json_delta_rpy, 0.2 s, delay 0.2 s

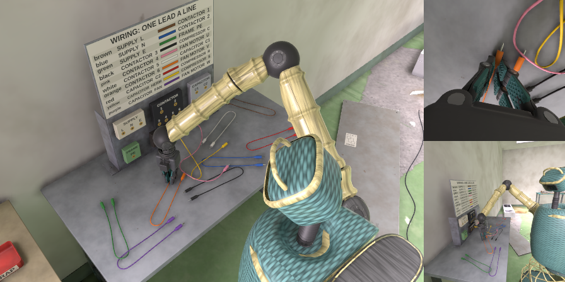R 658 42 19, 2 -2 -100, -83 -56 0, 10. Base. Camera -189 483 1193, 55 -42 -72, -61 -79 0

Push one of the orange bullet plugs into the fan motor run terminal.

{"arm": {"position": {"x": -4.8, "y": 6.1, "z": 49.3}, "rotation": {"roll": 0.0, "pitch": -0.1, "yaw": 1.5}, "grip": 0.05}}
